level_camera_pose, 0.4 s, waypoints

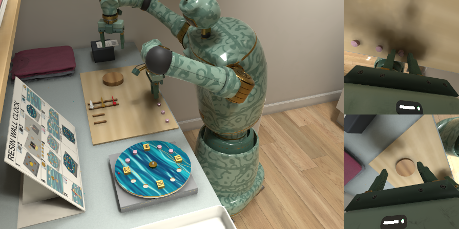R -276 657 1415, -1 100 0, 100 1 -10, 80. L -72 784 1196, 1 100 -1, -31 1 95, 32. Base. Camera 820, 0 60 80, 100 -1 0
R431664604499600500600501490080 L482696549501600499469501595032 B500500500

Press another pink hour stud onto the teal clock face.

L482698549
